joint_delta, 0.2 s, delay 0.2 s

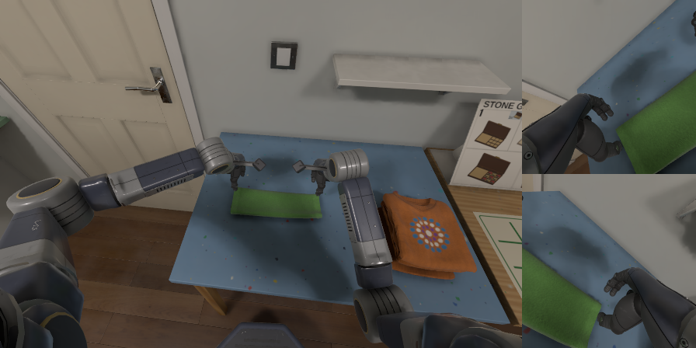R joints 9 26 -19 92 2 -83 12, 552 -162 884, -5 0 -100, 100 -2 -5, 39, tips 15 20 124, 23 74 125, 7 74 125, -10 40 66, -22 39 60. L joints 33 69 -94 86 41 -63 55, 567 96 884, -5 1 -100, -99 13 5, 48, tips 15 -15 124, 24 -79 125, 6 -78 126, -10 -41 66, -22 -39 60. Torso joints 604. Base. Camera 111 3 1461, 64 2 -77, 4 -100 0

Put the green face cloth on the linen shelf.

R498502502444509524498501t500499500i500500500m500501500r500500500l500500500 L480480489448514519480503t500502500i500499500m500499500r500500499l501500500 T501 B500500500
